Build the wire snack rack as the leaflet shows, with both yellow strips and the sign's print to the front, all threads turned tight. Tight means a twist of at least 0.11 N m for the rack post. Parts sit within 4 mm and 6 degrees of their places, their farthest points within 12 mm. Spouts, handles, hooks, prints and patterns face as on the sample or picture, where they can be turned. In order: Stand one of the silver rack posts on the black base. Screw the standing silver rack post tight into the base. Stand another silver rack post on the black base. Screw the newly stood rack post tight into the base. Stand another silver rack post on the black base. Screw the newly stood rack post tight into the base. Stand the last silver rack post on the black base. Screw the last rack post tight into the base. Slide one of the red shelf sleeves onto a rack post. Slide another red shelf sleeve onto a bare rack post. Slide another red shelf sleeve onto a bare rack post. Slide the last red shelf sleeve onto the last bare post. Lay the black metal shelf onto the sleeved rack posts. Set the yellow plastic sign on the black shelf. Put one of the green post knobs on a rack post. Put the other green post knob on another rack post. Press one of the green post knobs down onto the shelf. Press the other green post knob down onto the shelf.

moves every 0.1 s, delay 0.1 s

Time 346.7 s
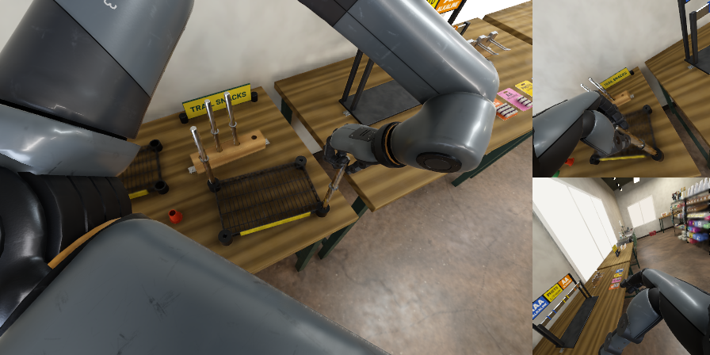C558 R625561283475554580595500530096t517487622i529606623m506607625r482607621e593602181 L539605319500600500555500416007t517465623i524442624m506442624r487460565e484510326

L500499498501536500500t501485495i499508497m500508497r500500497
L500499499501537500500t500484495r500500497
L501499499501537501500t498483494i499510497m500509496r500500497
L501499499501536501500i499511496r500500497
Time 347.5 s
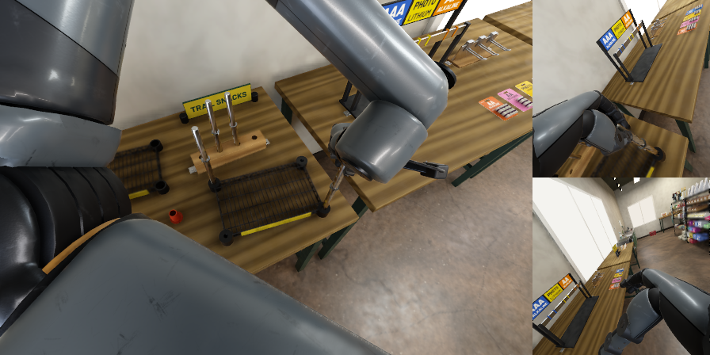C558 R625561283475554580595500530096t517487622i529606623m506607625r482607621e594602181 L539605318499600500483500401004t523463623i525440625m506444624r487459558e470505328

Lt496485495i499512496m500507497r500499499
Lt497494498i500504499m500503499r500500501
Lt500501500i500499500m500499500
Lt500501500i500499500m500498500r500501501
Lt499502500i500499500m500497500
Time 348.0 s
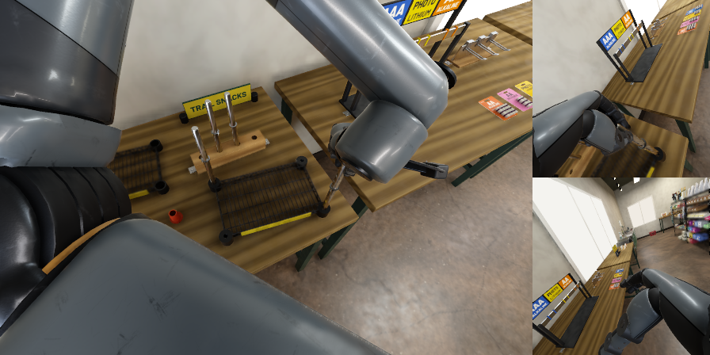C558 R625561283475554580595500530096t517487622i529606623m506607625r482607621e594602181 L539605318499600500483500401007t523464623i525439625m506444624r487459558e470505328

Lt499502500i500498500m500497500
Lt499505500i500495500m500494500r500500501
R500500500 L501500500500500500500t497511500i501491499m500487499r500501504
Lt496510500m500486499r500501506
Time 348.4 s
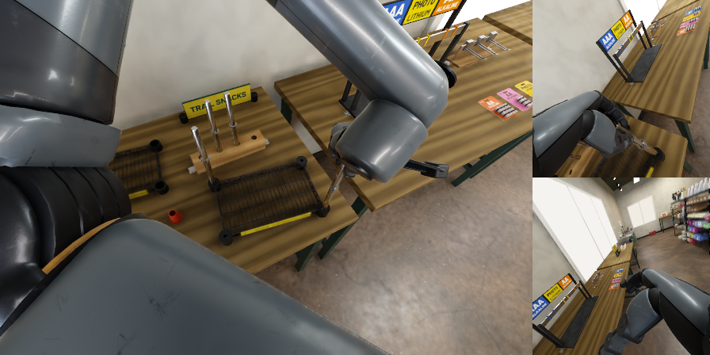C558 R625561283475554580595500530096t517487622i529606623m506607625r482607621e593602181 L539605318500600500483500402016t522468623i525435625m506438624r487459559e470505328

Lt496507500m500492500r500500506
L498500500t497503500m500499500r500500504
Lm500502501
L499499500r500500502
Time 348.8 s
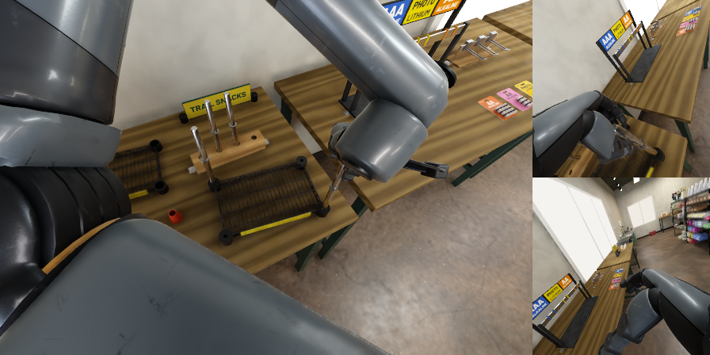C558 R625561284475554580595500530096t517487622i529606623m506607625r482607621e593602181 L539605318500600500482500402032t518477623i526429624m506428624r487460566e470505328

L500490500
L500479500t499500500
L499465500
L499455499e477482489
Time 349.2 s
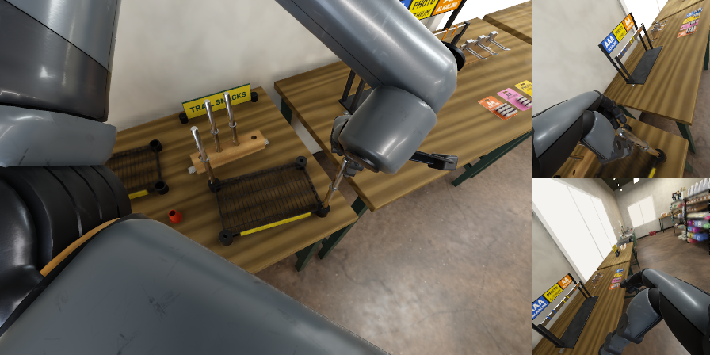C558 R625561284475554580595500530096t517487622i529606623m506607625r482607621e593602181 L539596318500600500483500402032t517477623i526429624m506429625r487460567e465502326

L499449498e476481487
L500447498e476484488
L500449499e478488490
L499454500e482490491
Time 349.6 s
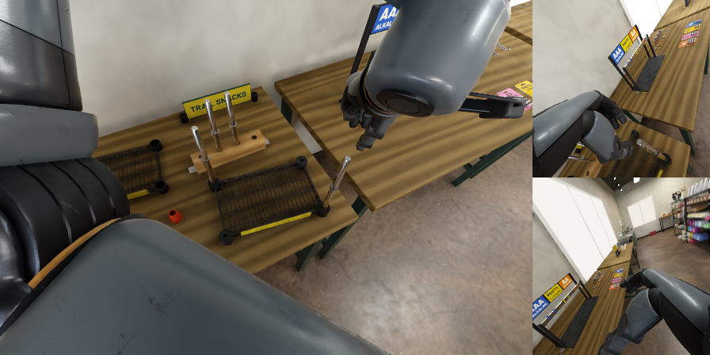C558 R625560284475554580595500530096t517487622i529606623m506607625r482607621e594602182 L539574318500600500483500402032t517477623i526429624m506429625r487460567e455494321

L499465500
L500476500
L500488500
L500496500
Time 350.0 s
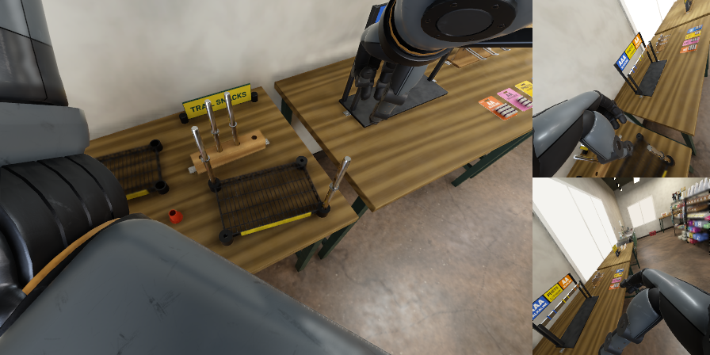C558 R625561284475554580595500530096t517487622i529606623m506607625r482607621e593602181 L539563318499600500483500402032t517477623i526429624m506429625r487460567e451493319

hold
hold
hold
L500501499499500499500
L501504496496499498500
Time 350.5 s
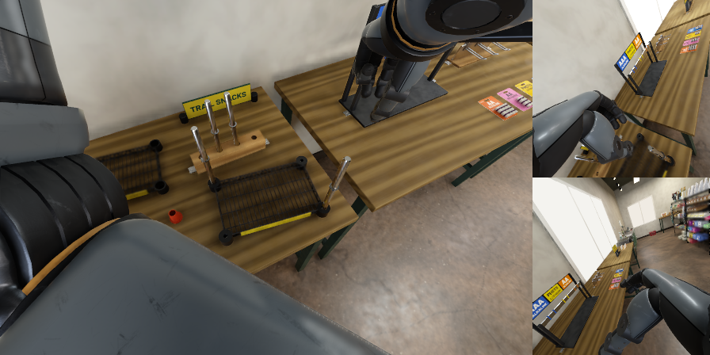C558 R625561284475554580595500530096t517487622i529606623m506607625r482607621e593602181 L539563318500600500483500402032t517477623i526429624m506429625r487460567e451492319

L502507492493498497500
L503510487489497495500
L504513481485495493500
L504514476481493492500
